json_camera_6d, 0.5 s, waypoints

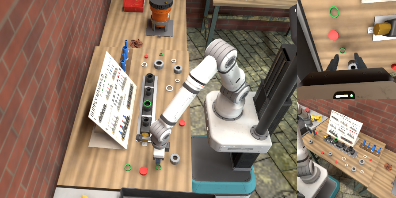R 45 264 1325, -1 62 79, 7 -78 62, 49. Base. Camera 1276, 1 -63 -78
{"arm": {"position": [0.045, 0.264, 1.325], "rotation": [-0.998, -0.058, 0.037, 0.068, -0.783, 0.618], "gripper": 0.049}, "base": [0.000, 0.000, 0.000]}

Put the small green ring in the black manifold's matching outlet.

{"arm": {"position": [0.047, 0.300, 1.341], "rotation": [-0.998, -0.058, 0.037, 0.068, -0.776, 0.626], "gripper": 0.049}, "base": [0.000, 0.000, 0.000]}
